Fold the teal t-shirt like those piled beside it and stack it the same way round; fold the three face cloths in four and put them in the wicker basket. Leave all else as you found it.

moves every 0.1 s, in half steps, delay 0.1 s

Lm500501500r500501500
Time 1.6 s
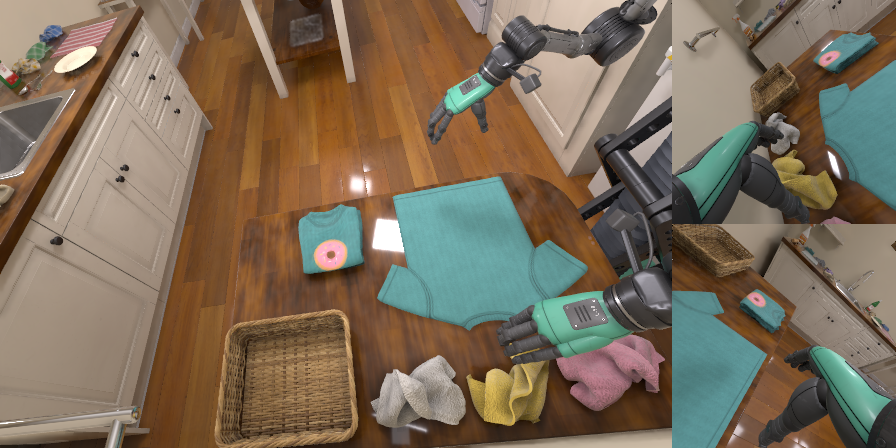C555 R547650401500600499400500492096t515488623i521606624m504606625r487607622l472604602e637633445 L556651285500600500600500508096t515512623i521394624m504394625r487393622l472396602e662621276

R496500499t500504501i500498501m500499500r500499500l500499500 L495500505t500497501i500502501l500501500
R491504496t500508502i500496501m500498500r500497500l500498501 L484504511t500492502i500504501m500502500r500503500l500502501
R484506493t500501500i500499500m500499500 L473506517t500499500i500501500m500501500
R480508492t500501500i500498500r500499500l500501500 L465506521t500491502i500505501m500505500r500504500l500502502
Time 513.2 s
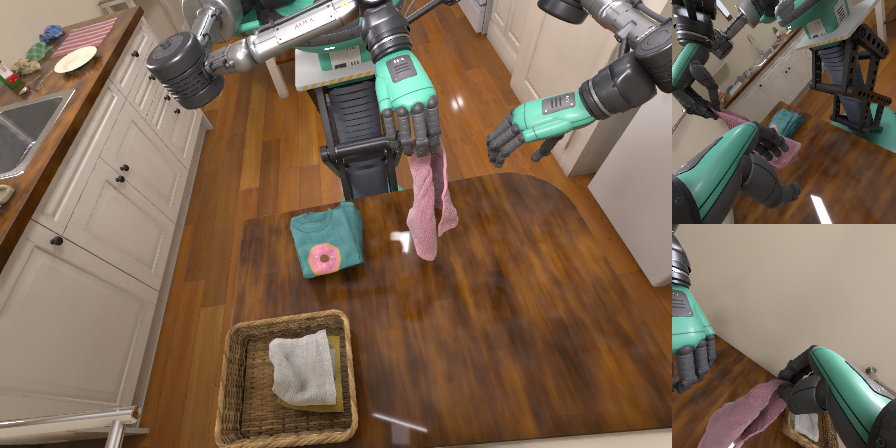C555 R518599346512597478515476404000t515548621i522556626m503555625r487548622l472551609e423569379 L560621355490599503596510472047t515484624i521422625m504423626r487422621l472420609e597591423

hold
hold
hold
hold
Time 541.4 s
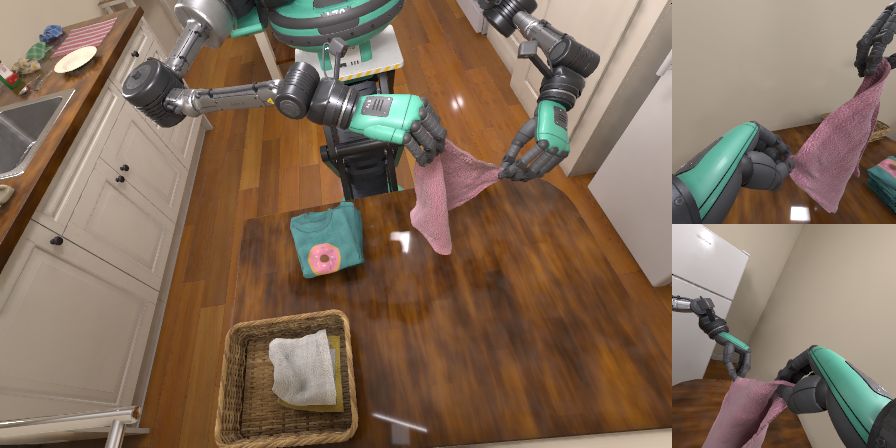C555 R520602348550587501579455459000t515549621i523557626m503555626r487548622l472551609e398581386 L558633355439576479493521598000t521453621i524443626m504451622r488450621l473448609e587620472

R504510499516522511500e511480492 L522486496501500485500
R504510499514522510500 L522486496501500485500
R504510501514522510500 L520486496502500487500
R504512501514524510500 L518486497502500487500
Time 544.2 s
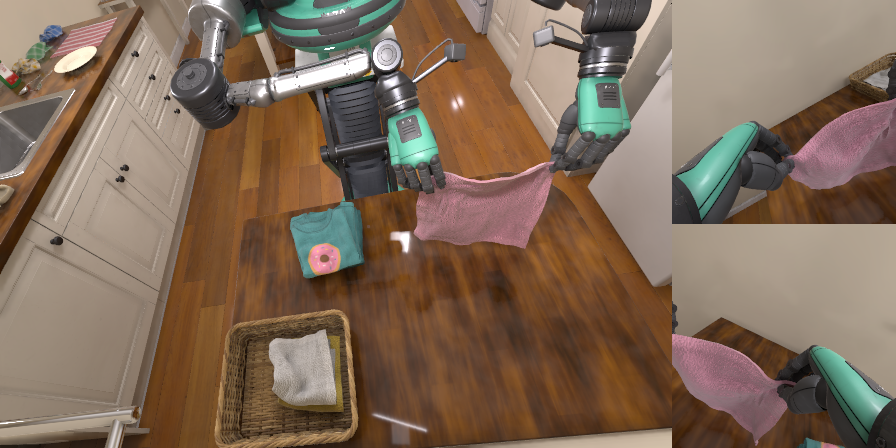C555 R523625348524597494503493400000t515549621i523557626m503555626r487548622l472551609e424582380 L576625350477597493497507600000t521453621i524443626m504451622r488450621l473448609e602602458

hold
hold
hold
hold
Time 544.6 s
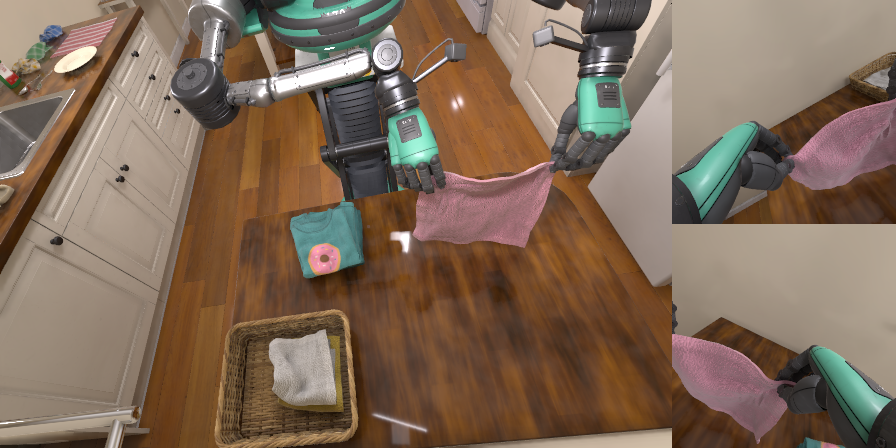C555 R523625348524597494503493400000t515549621i523557626m503555626r487548622l472551609e424582380 L576625350477597493497507600000t521453621i524443626m504451622r488450621l473448609e603601458

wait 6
R500502498 L500500498
R499504494502500500500 L501500494
R498506492 L502500491502498502500
R498506490502500500500 L502502491
R498508488504500499500 L502502489504500501500
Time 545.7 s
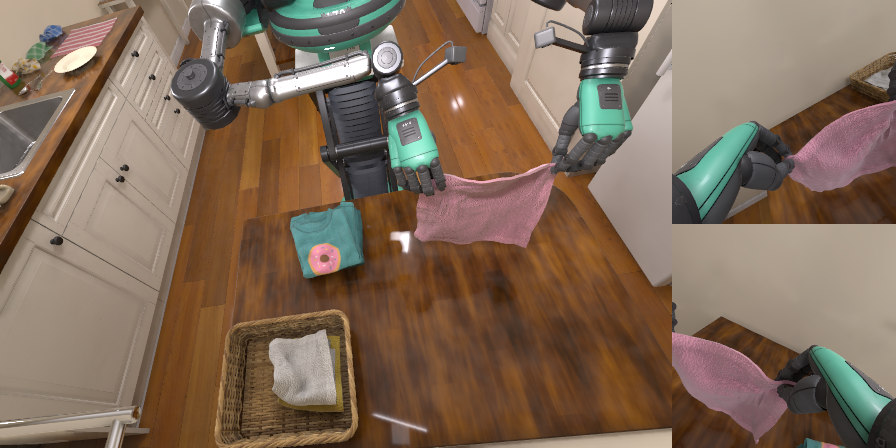C555 R523625347524597495503494400000t515549621i523557626m503555626r487548622l472551609e424582380 L576625349476597493497506600000t521453621i524443626m504451622r488450621l473448609e603601457

R497508486 L504502487
R497510486504500499500 L504500487502500500500
R497510486 L504502487502500500500
R495508487504500501500 L504500487504498499500
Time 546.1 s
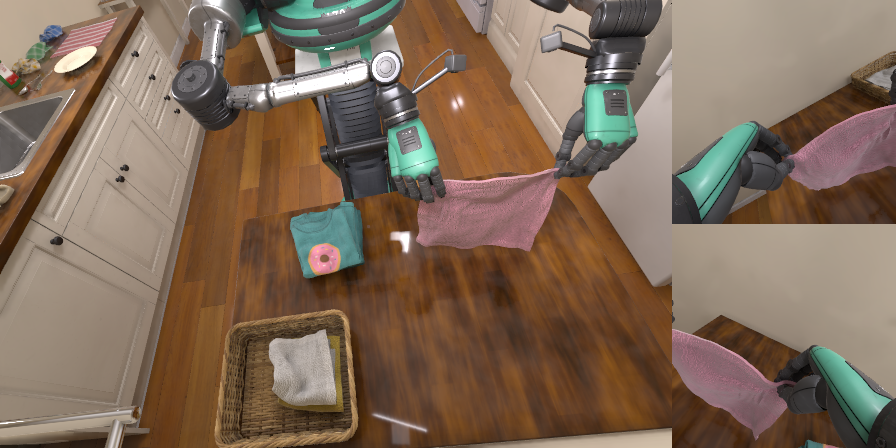C555 R523628345525597497504496400000t515549621i523557626m503555626r487548622l472551609e424583380 L577626347476597496497504600000t521453621i524443626m504451622r488450621l473448609e602601454

R498508488 L502502487504498501500
R498508488502500500500e500496500 L502502489
R498508490502500500500 L504502491502500500500
R498504492 L502500491502500500500
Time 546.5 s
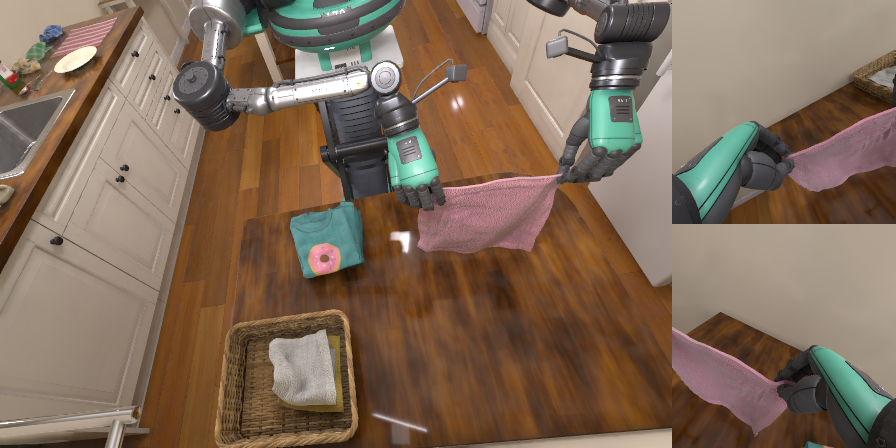C555 R522630342525597499504498400000t515549621i523557626m503555626r487548622l472551609e424583380 L578626344475597498496501600000t521453621i524443626m504451622r488450621l473448609e602601450

R499506494502500500500 L501500494
L501500496
hold
hold
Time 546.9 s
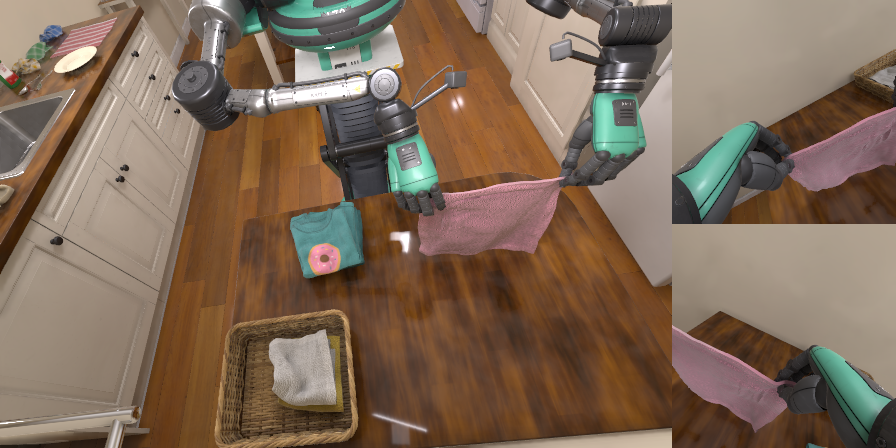C555 R522631341525597501504500400000t515549621i523557626m503555626r487548622l472551609e424583381 L578626343476597499496500600000t521453621i524443626m504451622r488450621l473448609e601601449

hold
hold
hold
hold
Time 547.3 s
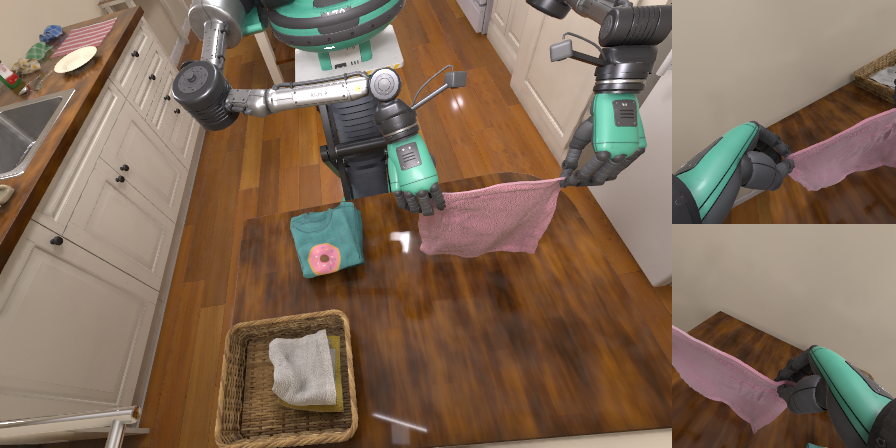C555 R522631341525597500504499400000t515549621i523557626m503555626r487548622l472551609e424583381 L578626343476597499496500600000t521453621i524443626m504451622r488450621l473448609e601601449

hold
hold
hold
hold
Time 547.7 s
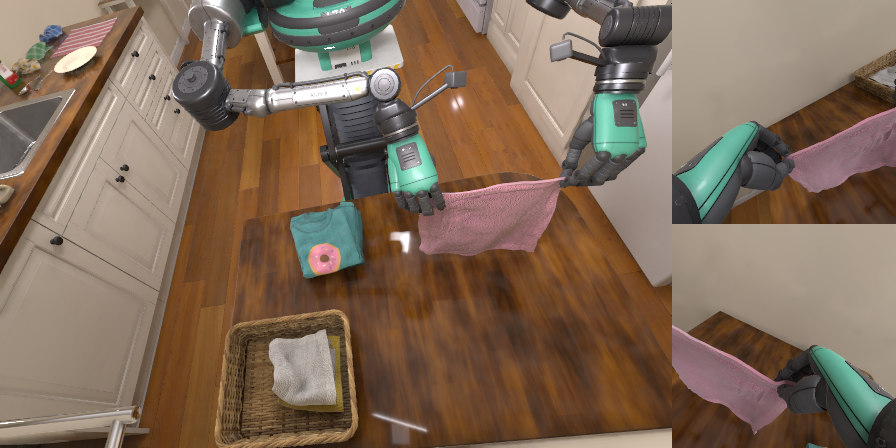C555 R522631341525597500504499400000t515549621i523557626m503555626r487548622l472551609e424583381 L578626342476597499496500600000t521453621i524443626m504451622r488450621l473448609e601601449

hold
hold
hold
hold
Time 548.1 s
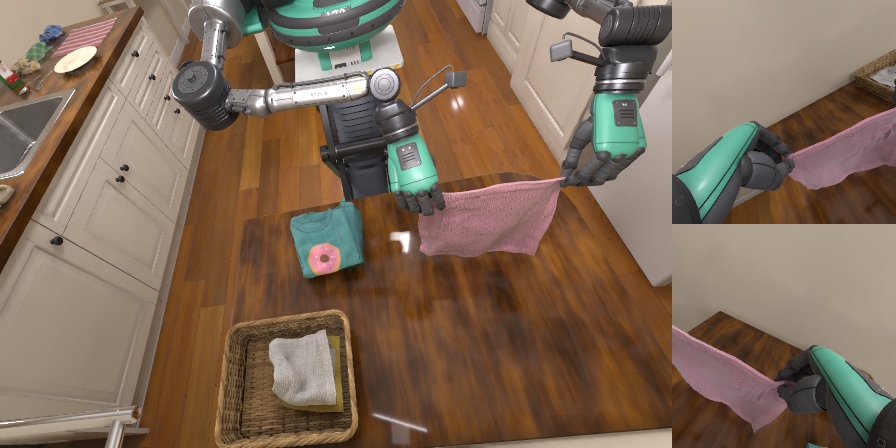C555 R522631341525597500504499400000t515549621i523557626m503555626r487548622l472551609e424583381 L578626343476597499496500600000t521453621i524443626m504451622r488450621l473448609e601601449

hold
hold
hold
hold
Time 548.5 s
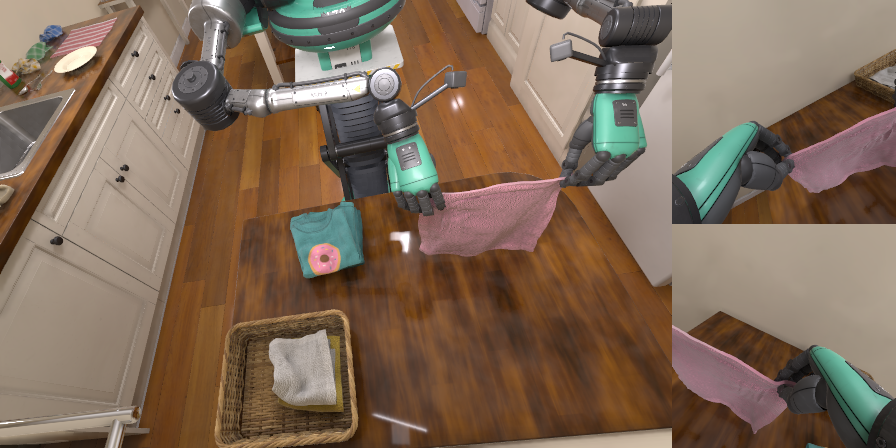C555 R522631341525597500504499400000t515549621i523557626m503555626r487548622l472551609e424583381 L578626343476597499496500600000t521453621i524443626m504451622r488450621l473448609e601601449

hold
hold
hold
hold
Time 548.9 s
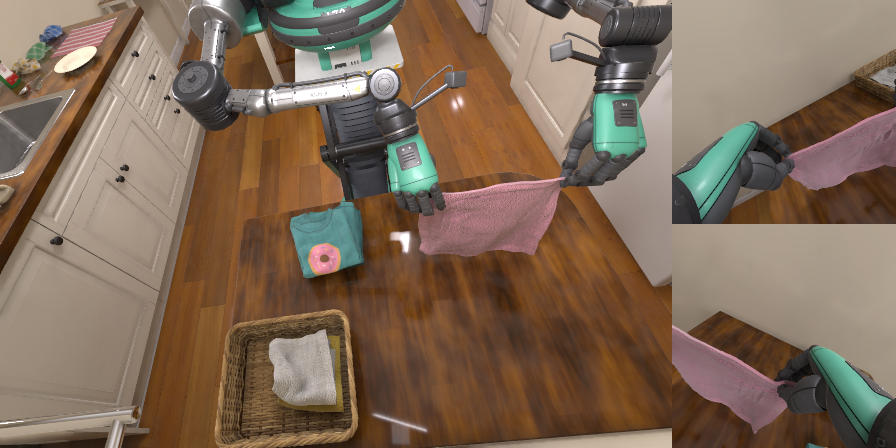C555 R522631341525597500504499400000t515549621i523557626m503555626r487548622l472551609e424583381 L578626343476597499496500600000t521453621i524443626m504451622r488450621l473448609e601601449

hold
R498504502 L499504504
R499508504 L499508506
R499512506 L499512506
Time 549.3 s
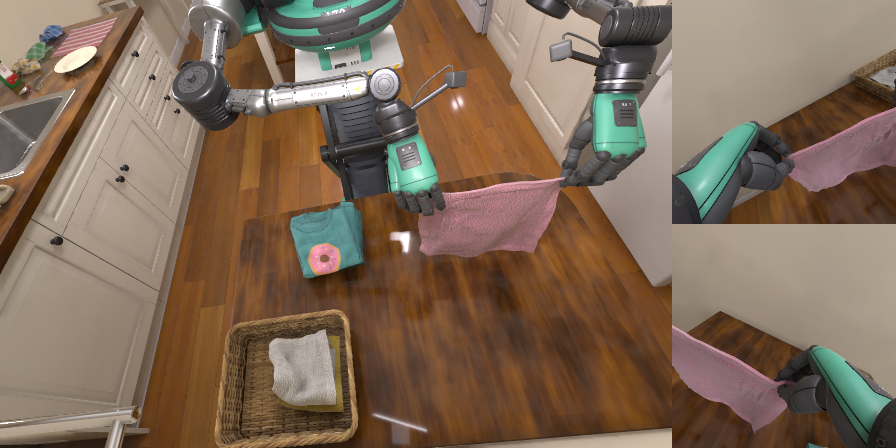C555 R522631341525597500504499400000t515549621i523557626m503555626r487548622l472551609e424583381 L578627343476597499496500600000t521453621i524443626m504451622r488450621l473448609e601601449

R499512506498502500500 L500512508498500500500
R500514508 L500514510
R500514510 L500514512
R498514513498500500500 L500514512498500500500
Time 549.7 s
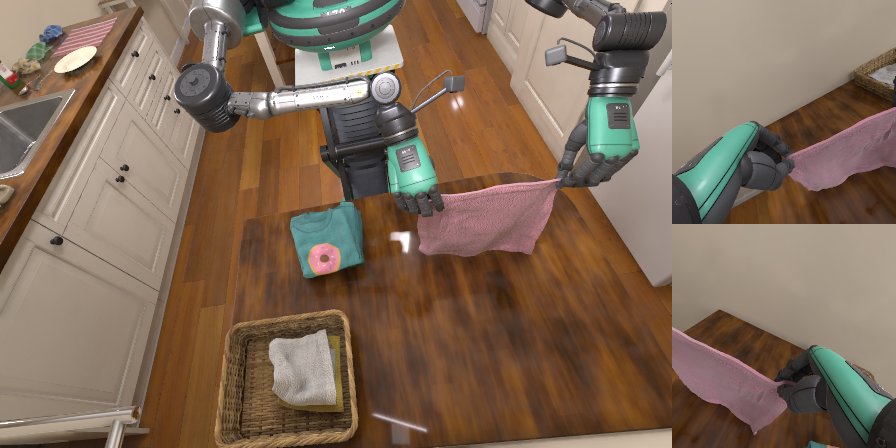C555 R522634342525597500503499400000t515549621i523557626m503555626r487548622l472551609e424585381 L578629344475597498496501600000t521453621i524443626m504451622r488450621l473448609e602602452

R499514515 L499514515
R499516516498500500500 L499514516498502498500
R499514516496500501500 L499514518496500499500
R498512519496500501500 L500512520496500499500
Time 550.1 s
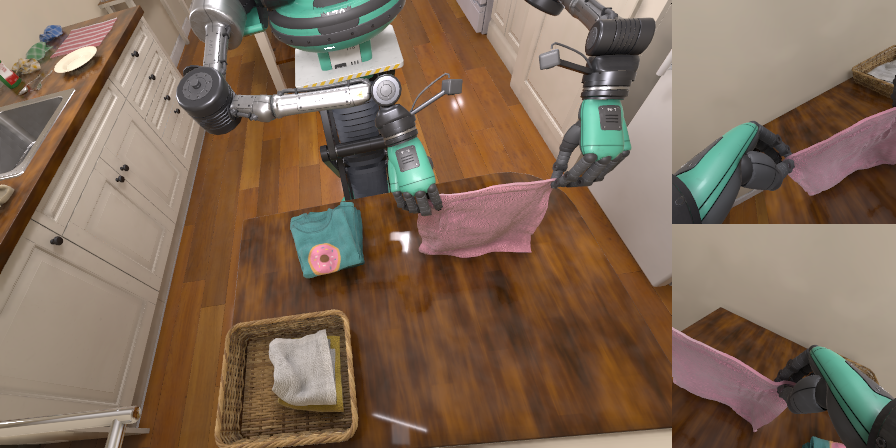C555 R522637345524597498504497400000t515549621i523557626m503555626r487548622l472551609e423587382 L578633347476597497496503600000t521453621i524443626m504451622r488450621l473448609e602602456

R498510523496500501500 L498512523496500501500e502498532
R499512527494502501500 L499510525494500501500e501498535
R499512527494502499500 L499510527494500501500
R499512527494500499500e498504500 L499512527494500499500
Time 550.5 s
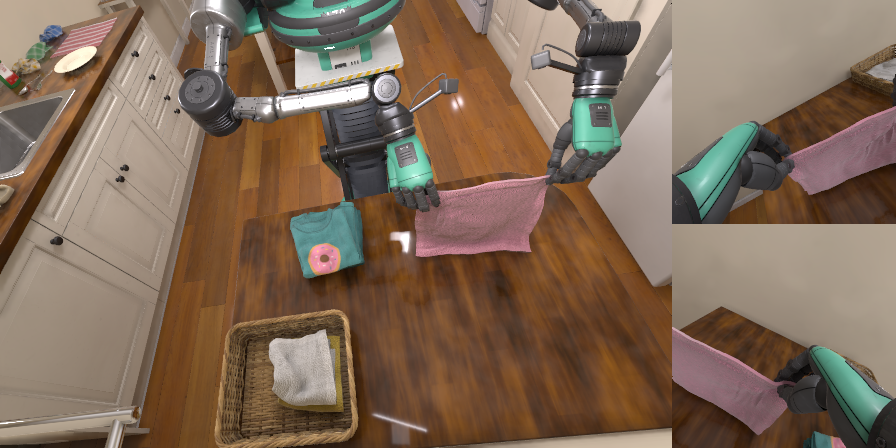C555 R521640350524597495503494400000t515549621i523557626m503555626r487548622l472551609e423589382 L578635352476597493496506600000t521453621i524443626m504451622r488450621l473448609e602602462

R499514525494500501500e498502500 L499516525496500499500
R498516523494500501500 L501518524496500499500
R498520523496500499500 L501518524494500499500
R498522523496500499500 L499520525494500501500
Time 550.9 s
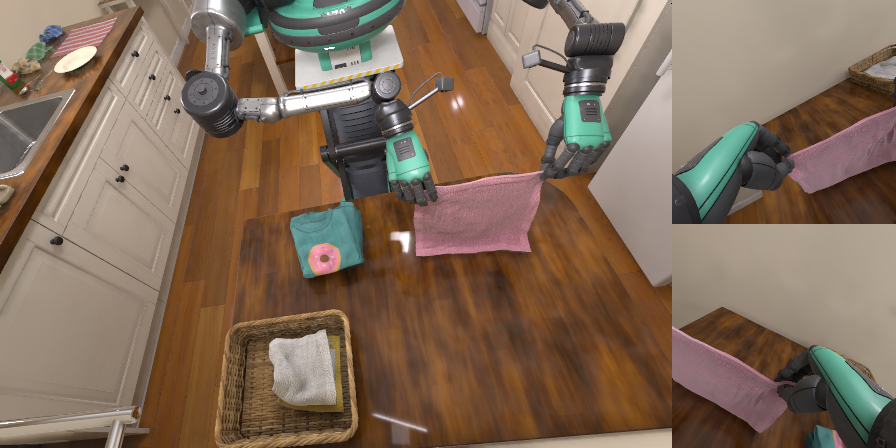C555 R521643355524597490503489401000t515549621i523557626m503555626r487548622l472551609e423590383 L578638357476596489496511599000t521453621i524443626m504451622r488450621l473448609e600605470

R499522525494500501500 L499520525494500501500
R499520525494500501500 L498520523496500499500
R500520522496500499500 L498522523496500499500
R500522522496500499500 L498522521
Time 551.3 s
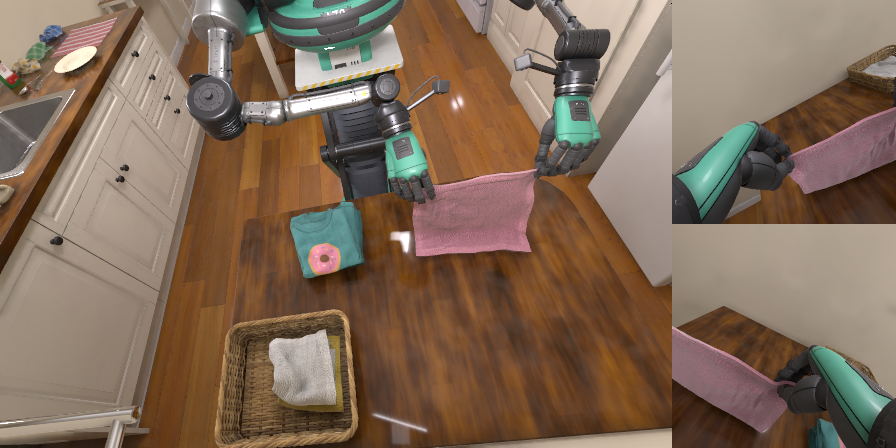C555 R521647360524596487503485401000t515549621i523557626m503555626r487548622l472551609e423593384 L577643362476596485496515599000t521453621i524443626m504451622r488450621l473448609e596608477

R498522521 L500522522498500500500
R498522521496500501500 L500522522496500501500
R500522520e507508503 L498522521
R500522520498500500500e509508502 L498522521498500498500
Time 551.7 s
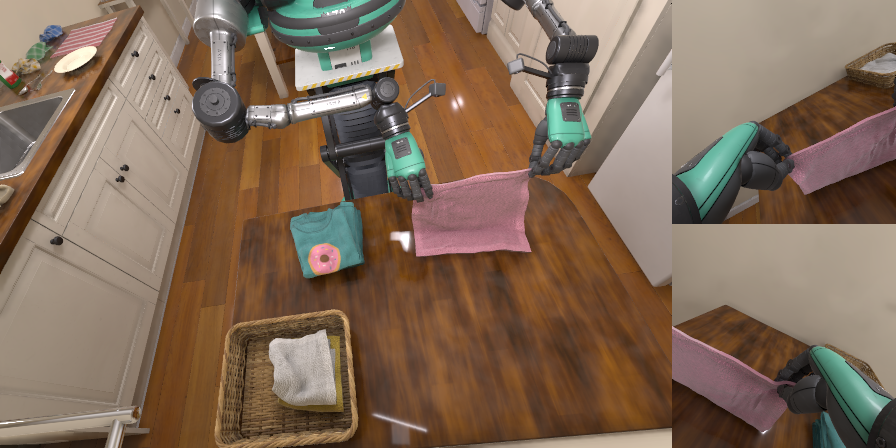C555 R521652364525596484503483402000t515549621i523557626m503555626r487548622l472551609e424596385 L577648366476595482496517598000t521453621i524443626m504451622r488450621l473448609e593610483

R500522520498500500500e507510505 L500522520498500498500
R498522521496500501500 L500522520496500501500
R498522519 L500520520
R498522519 L500520520
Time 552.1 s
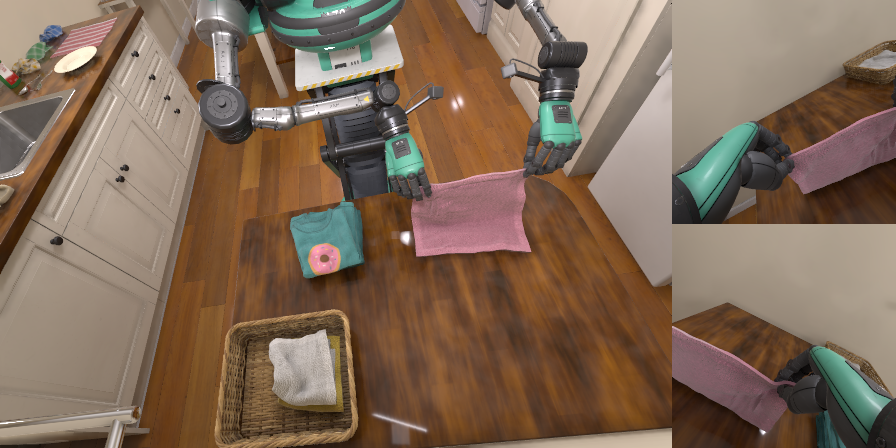C555 R521657368524595482504481402000t515549621i523557626m503555626r487548622l472551609e425598386 L577652371476595480496519598000t521453621i524442626m504451622r488450621l473448609e589610488

R499520518 L498520519
R499518518 L497520517
R499518518502500500500 L499518516502500500500
R499518516 L499516516
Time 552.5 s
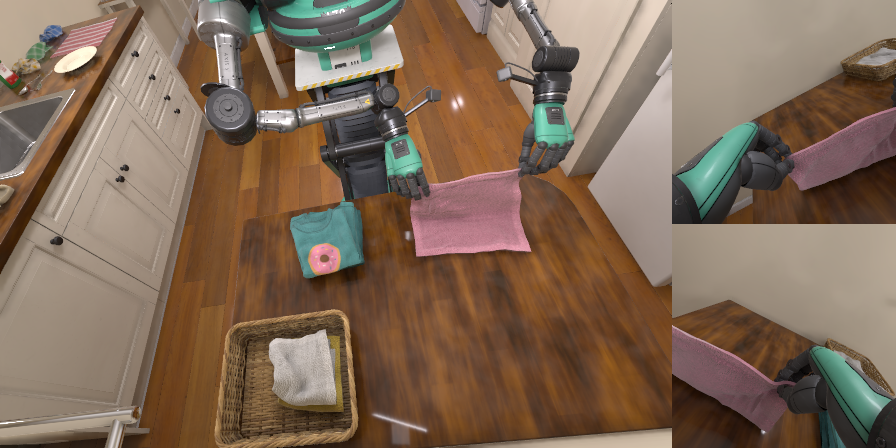C555 R521661372524595482504480402000t515549621i523557626m503555626r487548622l472551609e426601387 L577657374476595480496520598000t521453621i524442626m504451622r488450621l473448609e587611492

R499518515502500500500 L499516516502500500500
R499516515 L499516516
R499514515502502500500e505504503 L499516515
R499514515 L499514515502500500500
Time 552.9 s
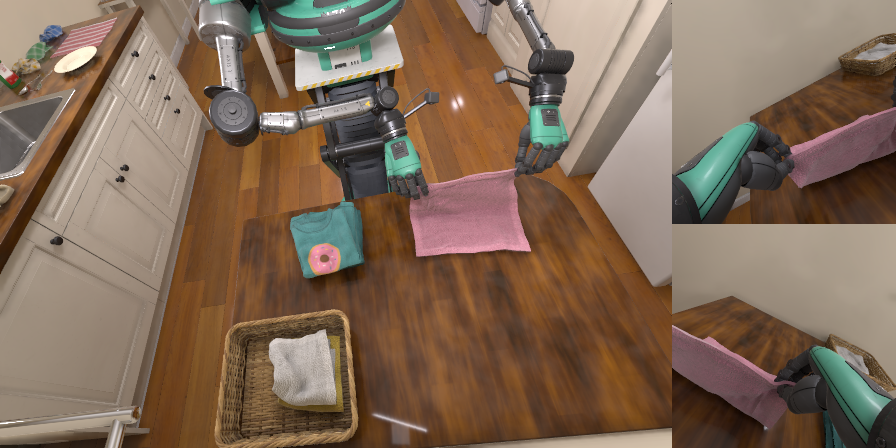C555 R521665376524595483504481402000t515549621i523557626m503555626r487548622l472551609e426604389 L577660378476595481496519598000t521453621i524442626m504451622r488450621l473448609e586610495

R500512512502500500500 L500512512
R500512512 L500512512
R500510510 L500510510
R498510511 L500508508502500500500
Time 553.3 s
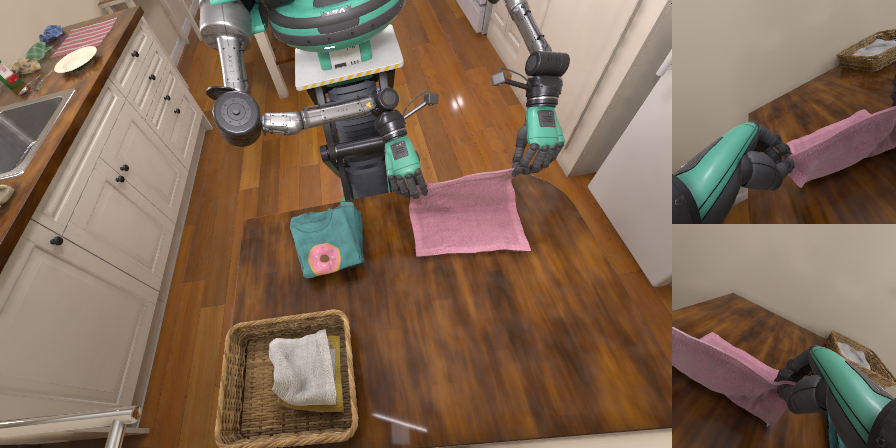C555 R521668378525596484503483402000t515549621i523557626m503555626r487548622l472551609e427605390 L577663381476595482496518598000t521453621i524442626m504451622r488450621l473448609e585610496

R500508508 L500506508
L499504506
hold
hold
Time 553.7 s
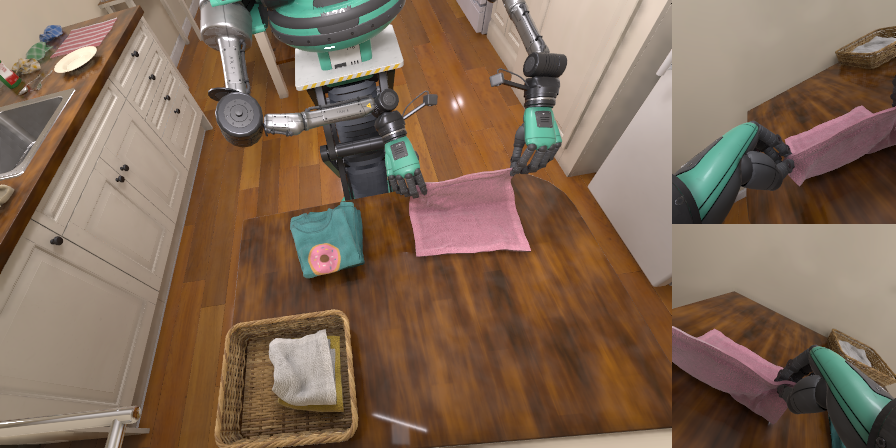C555 R521669380525596484503483402000t515549621i523557626m503555626r487548622l472551609e428606390 L577665382476596483496517599000t521453621i524442626m504451622r488450621l473448609e584609498

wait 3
R499502496502500500500 L501502494
R498502490504500501500 L500504488502500500500
R499504486504500501500 L501506482504500501500
R501504484504500499500 L500506480504500501500
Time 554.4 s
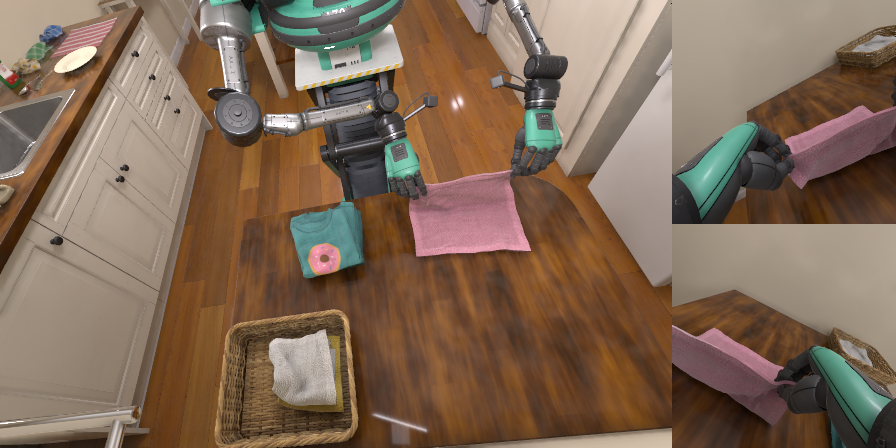C555 R520670379524596486503485401000t515549621i523557626m503555626r487548622l472551609e427606390 L577666381477596484497516599000t521453621i524442626m504451622r488450621l473448609e585610496

R501506484506500499500 L500508478504500501500
R501508484506500501500 L500508478506500499500
R501508482506500501500 L501510475506500499500
R500510480506500499500e499494494 L501510473506500501500
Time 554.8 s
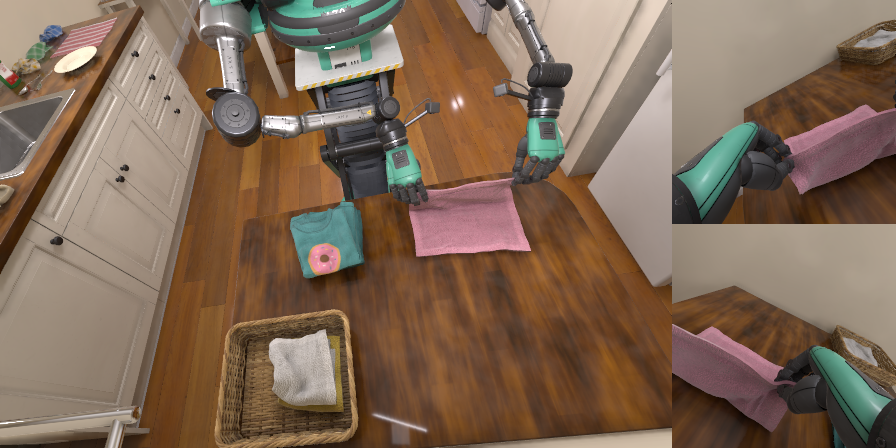C555 R521671376524596490504489401000t515549621i523557626m503555626r487548622l472551609e427605390 L577667376476596488497512599000t521453621i524442626m504451622r488450621l473448609e587612490

R499510476506500499500 L503510471506500501500
R501512475506500501500 L502512469506500501500
R502512477506500501500 L502512469506500499500
R502516479506500501500 L500514469506500499500
